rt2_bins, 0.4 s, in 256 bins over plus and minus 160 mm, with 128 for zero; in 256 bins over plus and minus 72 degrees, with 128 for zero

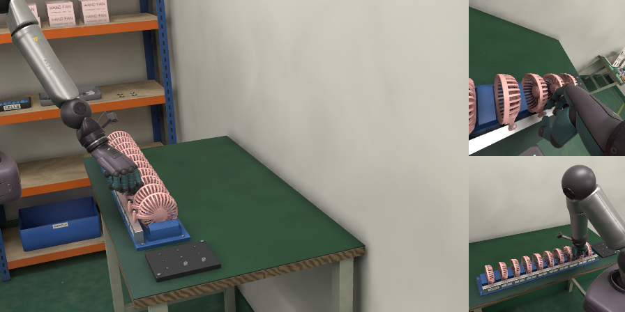R 381 -119 847, 0 5 -100, 41 -91 -4, 6, tips 17 32 107, 18 63 108, 7 43 74, -9 40 65, -21 39 60. Base. Camera -249 -1376 1408, 58 74 -32, 77 -63 -5

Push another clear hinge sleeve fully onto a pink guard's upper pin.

0 102 68 144 127 129 128 240 128 128 128 128 128 128 128 128 128 128 128 128 128 128 128 128 128 128
